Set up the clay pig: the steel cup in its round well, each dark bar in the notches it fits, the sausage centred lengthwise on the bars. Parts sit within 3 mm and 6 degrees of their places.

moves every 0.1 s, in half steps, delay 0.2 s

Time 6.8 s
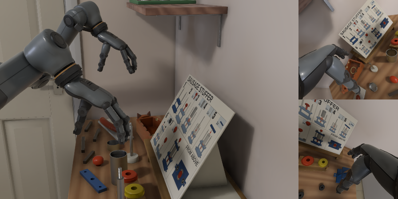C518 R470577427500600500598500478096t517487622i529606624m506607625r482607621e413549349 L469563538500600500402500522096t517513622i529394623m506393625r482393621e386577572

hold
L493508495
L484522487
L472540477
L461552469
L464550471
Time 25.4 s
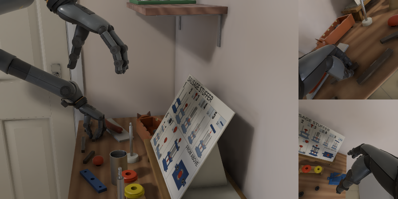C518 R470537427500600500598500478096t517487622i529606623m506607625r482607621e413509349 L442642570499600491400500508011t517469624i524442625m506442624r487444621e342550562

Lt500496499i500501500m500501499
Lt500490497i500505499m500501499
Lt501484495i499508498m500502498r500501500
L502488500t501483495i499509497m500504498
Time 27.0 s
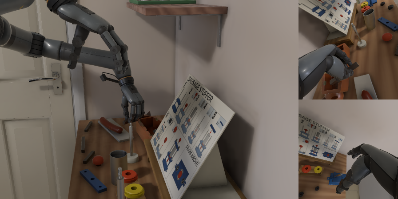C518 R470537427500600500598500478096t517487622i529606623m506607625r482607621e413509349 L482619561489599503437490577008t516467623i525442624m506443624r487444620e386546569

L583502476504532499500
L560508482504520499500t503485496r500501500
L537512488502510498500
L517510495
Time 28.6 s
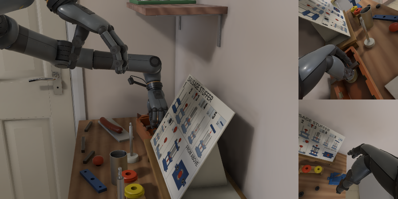C518 R470537427500600500598500478096t517487622i529606623m506607625r482607621e413509349 L504623555493600507464491593008t517467624i525442624m506443624r487444621e420553551

L497504493497494504500
L498504498497500506500
L500504498495508505500
L503502496496512501500
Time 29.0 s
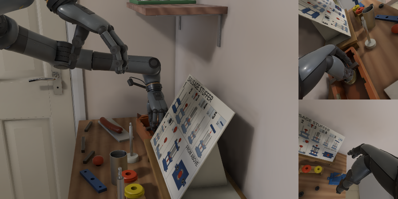C518 R470537427500600500598500478096t517487622i529606623m506607625r482607621e413509349 L503624554491599505461492592008t517467624i525442624m506443624r487444621e419554551

L502502498494510497500
L500504502490504498500
L499504506484500497500
L501502508483498495500
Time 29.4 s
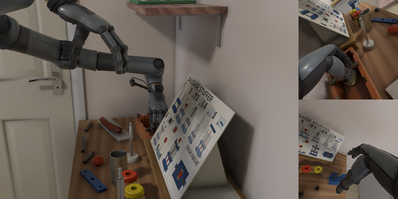C518 R470537427500600500598500478096t517487622i529606623m506607625r482607621e413509349 L504625554491600501467496594008t517467624i525442624m506443624r487444621e424553547

L499502504489498496500
hold
hold
hold
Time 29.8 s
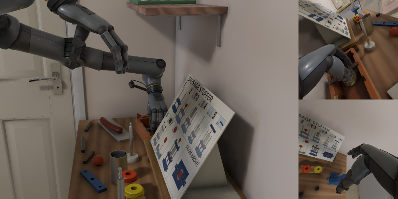C518 R470537427500600500598500478096t517487622i529606623m506607625r482607621e413509349 L504625554494599491466506594008t517467624i525442624m506443624r487444621e431550541

Lt501487496m500504498r500501499
L500500502t500494499i500504499m500502500r500501500
L497500504t500501500i500499500m500499500r500499500
L497500506i500499500
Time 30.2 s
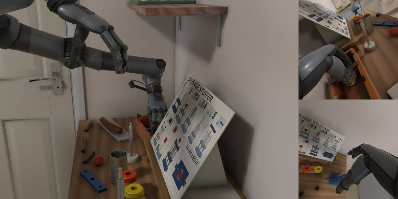C518 R470537427500600500598500478096t517487622i529606623m506607625r482607621e413509349 L504625554494599491466506594008t517467624i525442624m506443624r487444620e431550541

Lt500502500i500498500m500498500r500498500
L497502506t500502500i500499500m500498500r500498500
Lt500504500i500497500m500497500r500496500
L500498502t500509499i501491499m500488499r499486500
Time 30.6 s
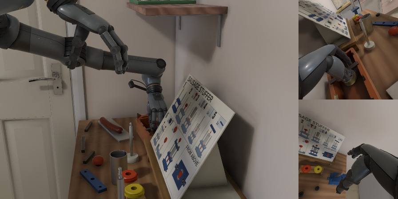C518 R470537427500600500598500478096t517487622i529606623m506607625r482607621e413509349 L503625555494599491466506594013t517469624i525439625m506441625r486442621e432549541

L500484502t500510500i501486499m500486499r499488500
L500466500500500498500i501489500r499490500
L490452498500496498500i500496500m500496500r500495500
L479444492500492500500t500501500
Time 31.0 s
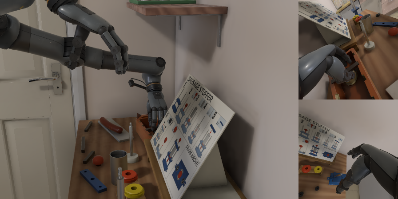C518 R470537427500600500598500478096t517487622i529606623m506607625r482607621e413509349 L503623556493599492466505594033t517478624i526428624m506428624r485430621e430550542

L466442486500488500500i500502500e409492569
L453442478498482500500
L436444471500476500500
L423448466500472500500
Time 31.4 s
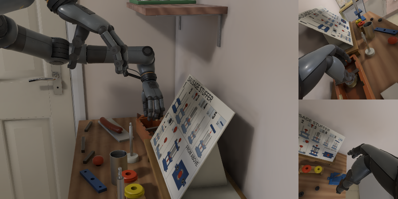C518 R470537427500600500598500479096t517487622i529606623m506607625r482607621e413509349 L498611554494600492459505591036t517480624i526427624m506427624r485427621e413551557

L414458460500470500500
L410470458500468500500
L406484455500464502500
L404498455500462502500
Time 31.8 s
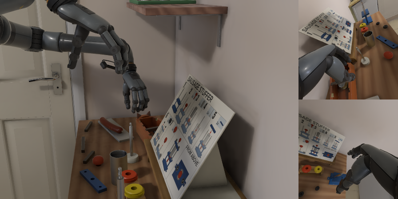C518 R470537427500600500598500478096t517487622i529606623m506607625r482607621e413509349 L481601546496600492441504581036t517480624i526427625m506427624r485427621e387541571

L402514454502462502500e386484492
L402528454501462504500e383526473
L414540458499464504500e389552460
L429550465500468502500e414544458
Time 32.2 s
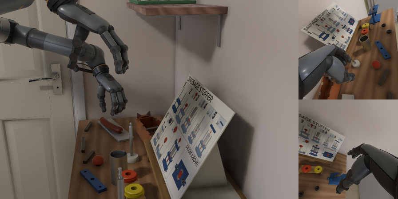C518 R470537427500600500598500478096t517487622i529606623m506607625r482607621e413509349 L459603536497600492421502561036t517480624i526427625m506427624r485427621e361533573

L442564472500472502500e434538460
L454576476500474502500e447548454
L467582482502478502500
L478582488502484500500
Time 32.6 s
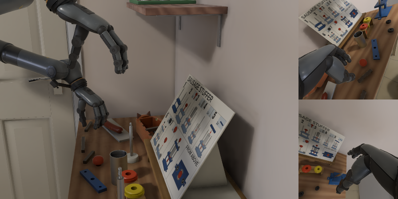C518 R470537427500600500598500478096t517487622i529606623m506607625r482607621e413509349 L444615529497600491408501540036t517480624i526427625m506427624r485427621e341543564

L487566492500490500500
L494546497500494500500
L498524500
L500508500
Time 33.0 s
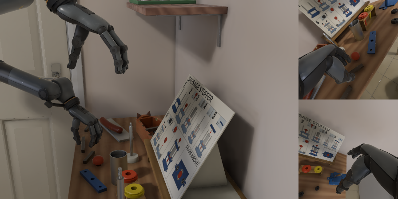C518 R470537427500600500598500478096t517487622i529606623m506607625r482607621e413509349 L440631526497600491404500529036t517480624i526427625m506427624r485427621e335554555

hold
hold
L497514493
L496532487
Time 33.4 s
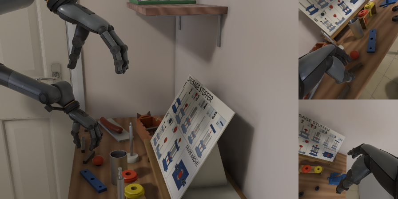C518 R470537427500600500598500478096t517487622i529606623m506607625r482607621e413509349 L440633526498600491404500529036t517480624i526427625m506427624r485427621e335557554

L496536489
L497534493
L499530496
L500522500
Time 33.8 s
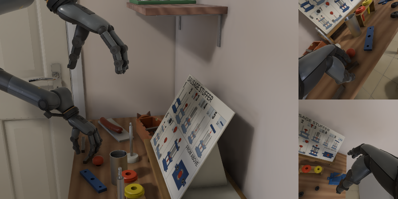C518 R470537427500600500598500478096t517487622i529606623m506607625r482607621e413509349 L439639524498600491404500529036t517480624i526427625m506427624r485427621e335560552

L500512502500500502500
hold
Lm500499501
hold
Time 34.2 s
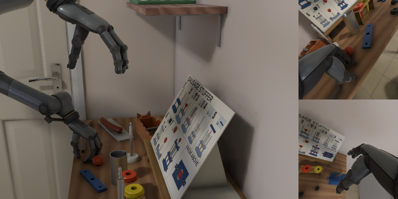C518 R470536427500600500598500478096t517487622i529606623m506607625r482607621e413509349 L439643524498600491404500529036t517480624i526427625m506428624r485427621e336562551

Lt500497500i500502500m500501501r500503500
L498502502t500495500i500504500m500503501r500505500
L498500502t500495500i500504500
Lt500495500i500504500m500504501r500505500
Lt500496500i500504500m500504500r500505500
Lt500496500i500504500m500505500r500505500
